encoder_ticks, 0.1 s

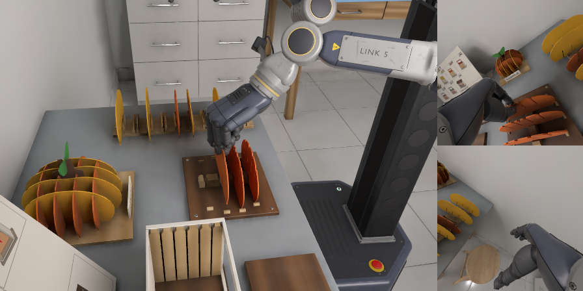R joints -47 41 46 110 -28 -98 -16, 501 -137 252, 0 0 -100, 100 0 0, 96, tips 15 -12 123, 21 106 124, 4 106 125, -13 107 122, -28 104 102. L joints 89 50 -105 108 19 -59 46, 463 326 103, 7 2 -100, -97 -24 -8, 0, tips 16 -40 125, 17 -53 126, 7 -45 64, -10 -42 57, -22 -42 52. Torso joints 617. Base. Camera 530 898 539, -8 -80 -60, -100 8 3
1515,2519,2574,3301,1731,930,1865,96,15,-12,123,21,106,124,4,106,125,-13,107,122,-28,104,102,3060,2618,850,3271,2264,1380,2573,0,16,-40,125,17,-53,126,7,-45,64,-10,-42,57,-22,-42,52,617,0,0,2048

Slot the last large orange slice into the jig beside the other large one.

1515,2519,2574,3301,1731,930,1865,96,15,-12,123,21,106,124,4,106,125,-13,107,122,-28,104,102,3065,2609,840,3260,2252,1393,2573,0,18,-50,122,18,-44,123,7,-45,64,-10,-43,57,-21,-42,52,617,0,0,2048
